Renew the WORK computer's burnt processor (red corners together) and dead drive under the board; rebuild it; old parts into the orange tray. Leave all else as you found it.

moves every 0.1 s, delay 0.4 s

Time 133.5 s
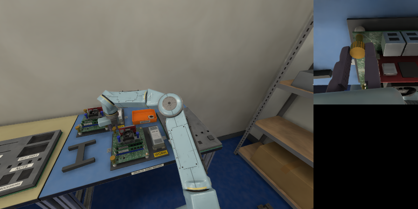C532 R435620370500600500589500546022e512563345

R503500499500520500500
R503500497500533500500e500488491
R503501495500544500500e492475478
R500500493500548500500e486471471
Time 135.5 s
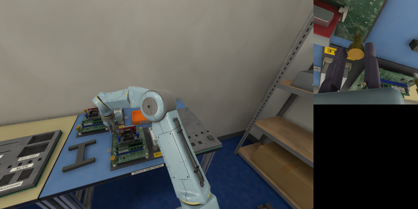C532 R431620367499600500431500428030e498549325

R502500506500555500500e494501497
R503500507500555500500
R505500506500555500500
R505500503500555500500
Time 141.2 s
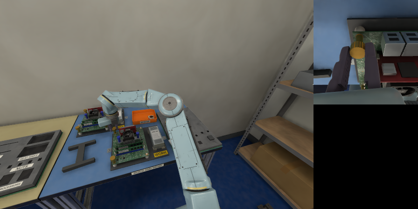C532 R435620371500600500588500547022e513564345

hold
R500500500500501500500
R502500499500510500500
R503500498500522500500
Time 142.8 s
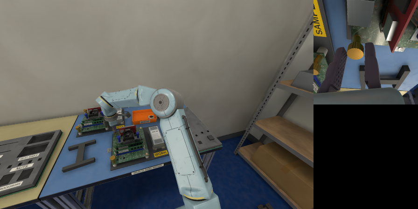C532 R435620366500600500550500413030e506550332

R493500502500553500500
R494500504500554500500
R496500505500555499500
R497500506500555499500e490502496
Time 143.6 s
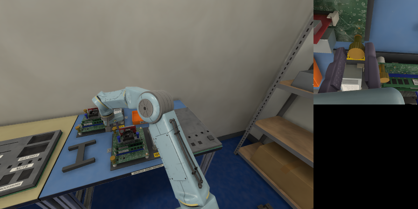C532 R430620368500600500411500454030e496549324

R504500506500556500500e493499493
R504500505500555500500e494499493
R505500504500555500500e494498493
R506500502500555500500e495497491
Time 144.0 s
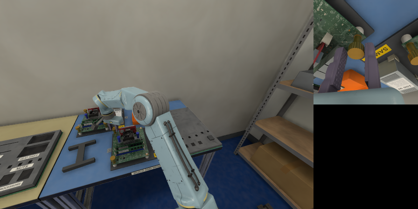C532 R429620371500600500407500536030e492549322

R507500501500555500500e495496491
R507500500500555500500e495496490
R507499499500555500500e495496489
R504500497500546500500e495496490
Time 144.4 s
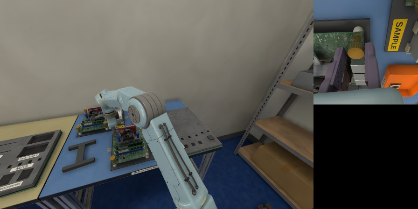C532 R432620373499600500466500594030e489548319

R502500496500534500489
R500500497500519500500
hold
R500500499500501500493
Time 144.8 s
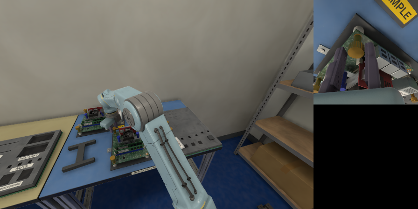C532 R434620372499600500545501589030e487547315

hold
hold
hold
hold
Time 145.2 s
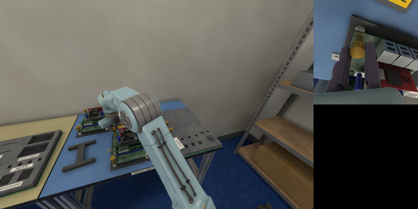C532 R434620371499600500566501575022e485546312

R499500500500488500500
R498500501500474500500
R497500501500460500500
R495500501500450500500
R495500500500445500500
R495500499500444500500
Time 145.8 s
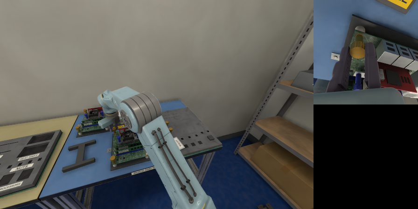C532 R434620371499600500561501579022e486546313

R495500498500445500500
R496500497500445500500e509503510
R496500496500445500500e510502510
R497500495500444500500
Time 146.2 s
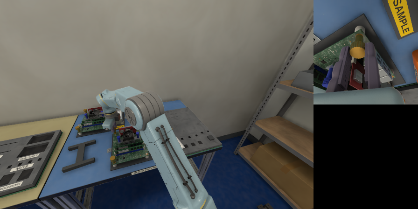C532 R433620372499600500494500600022e488547316

R498500495500444500500
R499500494500444500500
R501500494500445500500
R502500494500445500500
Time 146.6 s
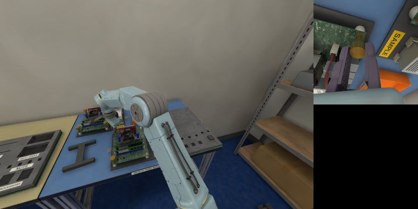C532 R431620371500600500422500562022e491548321

R503500495500446500500
R503501495500446500500e512502509
R504501496500448500500
R505501497500448500500
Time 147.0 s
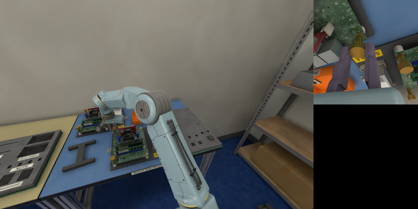C532 R430620369500600500402500482022e495548323

R505501498500447500500
R506501499500447500500
R506501500500447500500
R505500501500449500500
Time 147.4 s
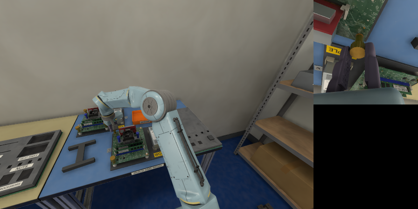C532 R431620367499600501445500416022e499549326

R504500502500450499500e509507511
R504500503500450499500
R504500504499450500500
R502500504499450500500
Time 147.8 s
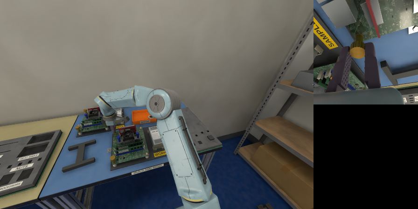C532 R433620367499600501523501403022e504549329

R502501505500449500500e507510513
R500501504500449500500e512520523
R500501505500450500500e514528529
R500500504500458500500e510525523
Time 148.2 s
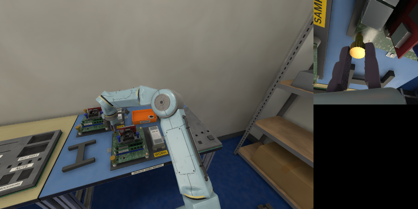C532 R435619368500600500584500446022e507552334

R500500503500470500500e504514512
R499501501500483500500
hold
hold
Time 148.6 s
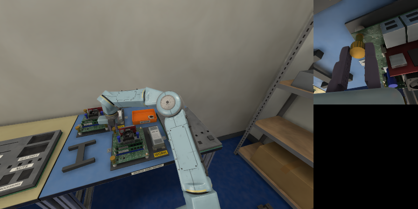C532 R435620370500600500598500520022e512560343

R500500500500500500510
R500500500500500500508
hold
hold
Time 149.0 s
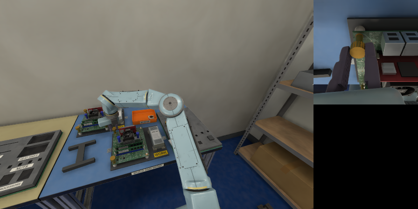C532 R435620371499600500588500547022e513564346

R500500500500502500500
R502500500500509500500
R503500499500519500500
R503500497500531500500
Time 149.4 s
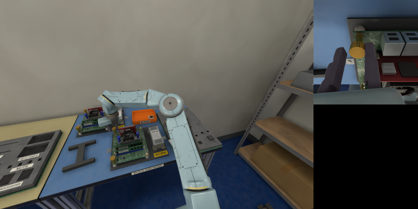C532 R435620370499600500588500547030e513564346

R502500496500540500500e502497498
R501500495500543500500
R499500495500542500500
R497500496500535500500
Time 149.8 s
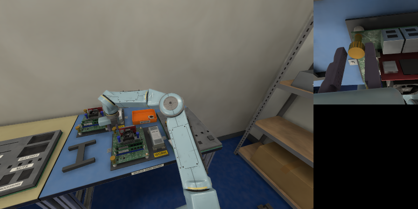C532 R436620370499600500594500534030e514563345

R496500498500525500489
R497500500500513500500
hold
hold
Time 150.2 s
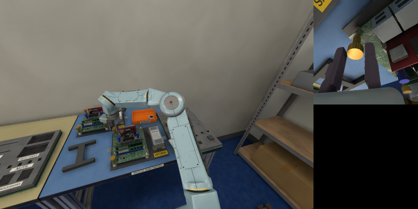C532 R436620368500600500596500473030e514561344

hold
hold
R500500500500500500492
hold
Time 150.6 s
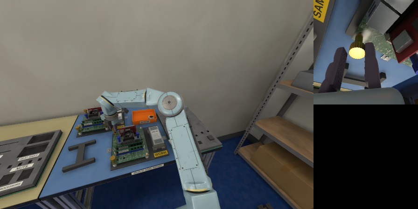C532 R435620368500600500587500451030e512560343

hold
R500500500500500500504
hold
hold
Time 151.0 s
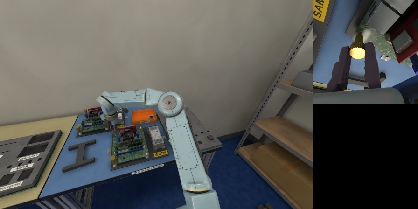C532 R435620368500600500587500451022e512560343

hold
hold
R501500501500491500500e502504503
R501500502500480500500
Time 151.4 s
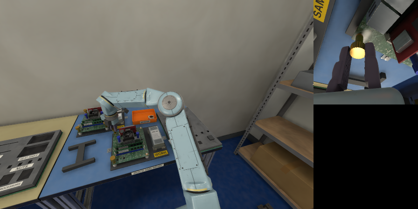C532 R435620368500600500587500451022e512560343

R501499503500469500500
R501499503500461500500
R500499504500457500500e501505505
R500499504500457500500e500506505
R500499503499465500500e499504503
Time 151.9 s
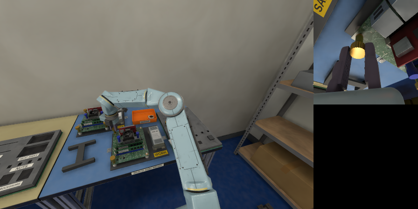C532 R435619368500600500595500470022e513561343

R499499502500475500500
R499500501500487500500
hold
hold
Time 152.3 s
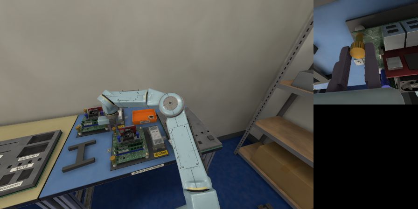C532 R435619370499600500595500532022e513563345

hold
R500494500
R501488500
R502478500500502500500
R506470501500506500500
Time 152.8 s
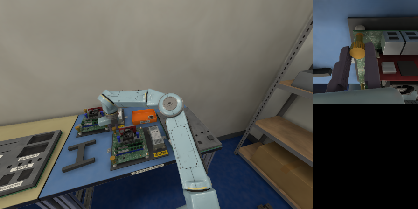C532 R435619370500600500588500547022e513563345

R522466501500519500500e517481489
R540466502500534500500e533476486
R550474503500543500500e541476484
R553483503500547500500
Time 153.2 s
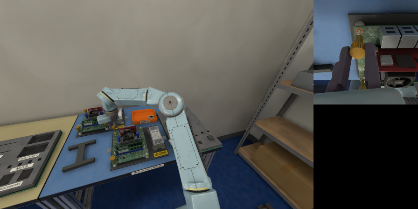C532 R436614370499600500589501546022e513561343

R555491503500548499500
R555494502499548500500
R554497503500548500500e537484477
R555500504500548500500
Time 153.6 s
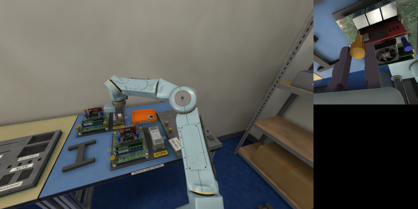C532 R450600371499600500600501503022e525551337

R555503503500549500500
R555505503500548500500
R555508503499548499500
R554511504499548500500e518491478
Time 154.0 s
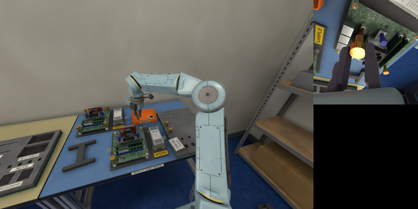C532 R474597373499600500576501435022e542542327

R554515503500548500500e517493480
R553519503500546499500e513494483
R549526503500543499500e511498489
R542531503500537500500e511501496
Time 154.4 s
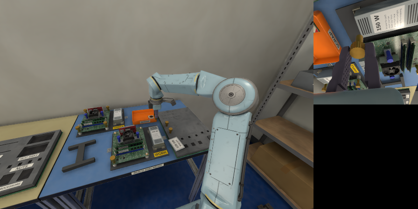C532 R499600374500600500513500401022e553536315

R526528502500523500500e508503502
R512522500500511499500e505504505
R503512500
hold
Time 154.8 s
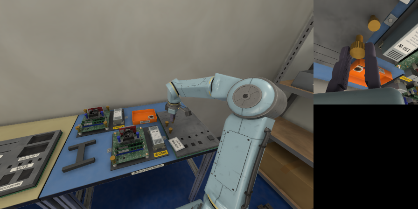C532 R522609376500600500445500416022e560534308

hold
hold
R500505500
R499510500
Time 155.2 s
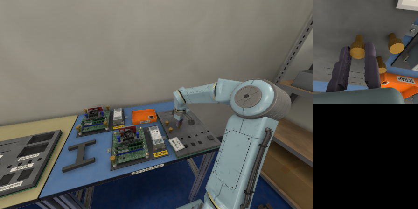C532 R529618376500600500428500431022e562535309

R499510500
R500508500
R500505500
hold
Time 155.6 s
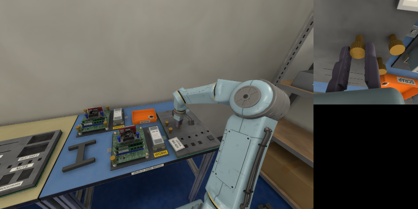C532 R529620376500600500428500431022e563536309

R500501500
hold
R500501500500500501510
hold
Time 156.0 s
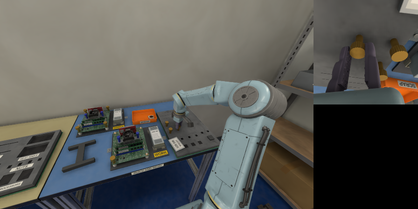C532 R529623376500600500428500431022e563537311

hold
hold
hold
hold
R499498499
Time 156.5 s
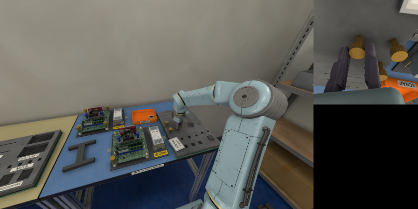C532 R529623376500600500428500431028e563537311

R499496498
R499489499
R498481499500501500500
R492478495500507500500
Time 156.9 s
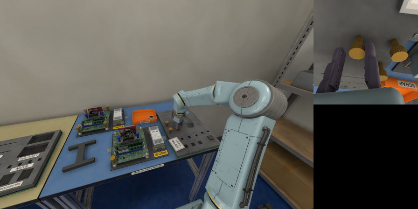C532 R529623376500600500428500431032e563537311

R484480490500515500500
R471484483500528500500
R460488476500538500500e469486482
R456492473500541500500e469488483
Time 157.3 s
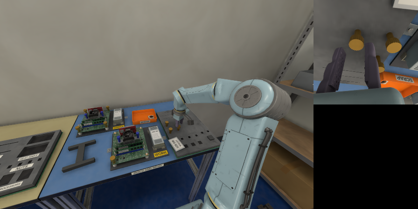C532 R528617375500600500426500432032e562535308

R457494474500541500500e471490485
R457495474499540500500
R459497475499539500500
R460498476500538500500
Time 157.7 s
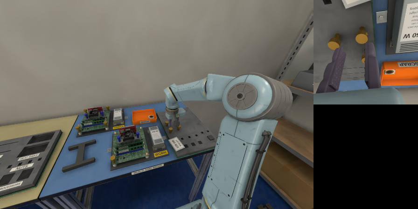C532 R514610367500600501404500472032e551529301

R461498477500537500500
R462499477500537500500
R462500477500536500500
R462501477500536501500
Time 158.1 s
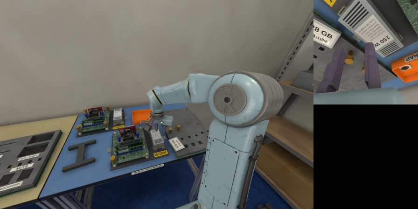C532 R495609355500600500405500532032e539525295

R463501478500536501500
R463501477500536500500e488502506
R463502478499535500500
R463504478500535501500
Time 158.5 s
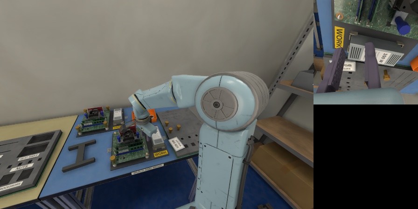C532 R478608345501600501437500577032e531524292

R464506478500534501500
R465508478500534500500
R473510484500526500500
R482510489500517501500
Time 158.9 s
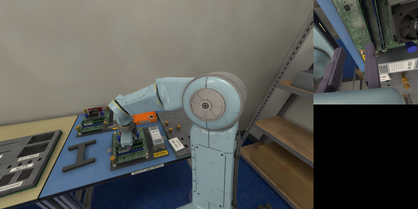C532 R462609335501600500486500599032e525525294

R492506496500509501500
R498503499
hold
R500500500
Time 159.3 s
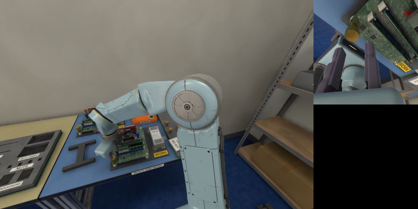C532 R449613327500600500529500596032e517527297

hold
R500504500
R501510500
R500514501
R500513500
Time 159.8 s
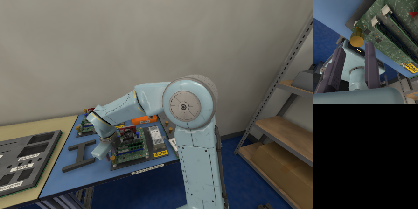C532 R447614326500600500533500594032e515528297

R500510498
R499506497
R499503498
hold
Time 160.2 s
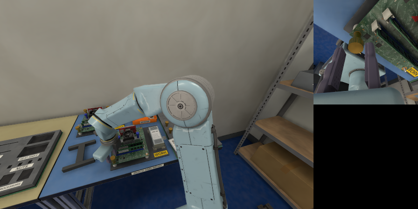C532 R447619326500600500533500594032e514528299

R500500499
R500500499500500500468
hold
hold
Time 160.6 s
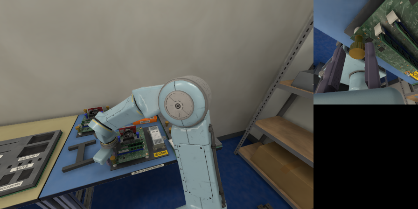C532 R447621325500600500533500594032e513529300

hold
hold
hold
hold
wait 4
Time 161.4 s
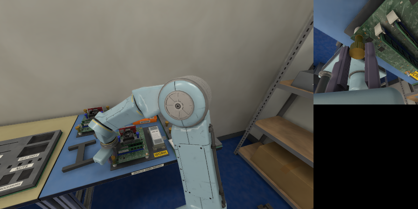C532 R447621325500600500533500594022e513529300

hold
R499500500500488500500e502502507
R497500500500473500500
R496500500500460500500
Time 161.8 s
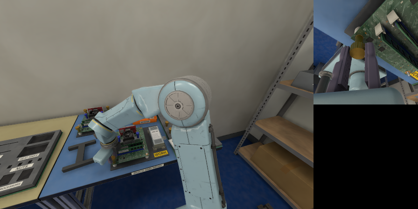C532 R447621325500600500533500594021e513529300

R495500499500450500500
R495500498500445500500e504507516
R495500497500445500500e505508518
R496500496500444500500e505507517
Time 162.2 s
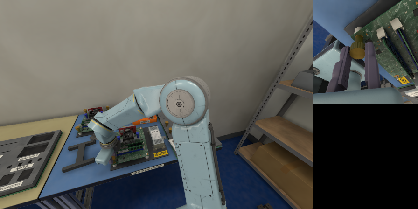C532 R446621325500600500507500600021e513530302

R497500495500443500500e505508517
R498500495500443500500e505508516
R499500495500443500500e505508516
R500500494500444500500e506508517
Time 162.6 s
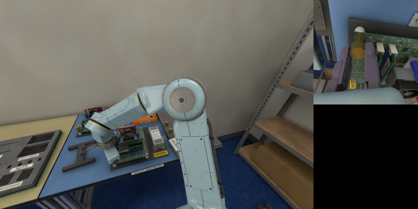C532 R444621325500600500431500573021e515532308

R501500495500445500500e507509517
R502500495500445500500e507510516
R503500496500446500500e507510516
R504500496500445500500e508510516
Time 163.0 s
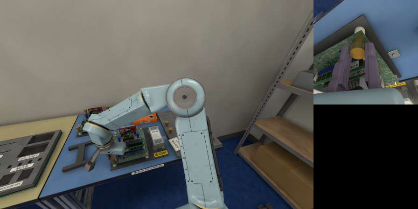C532 R444621323500600500400500495021e517535316

R505500497500447500500e507511516
R505500498500448500500e507511515
R505500499500448500500e507511514
R505500500500449500500e507511514
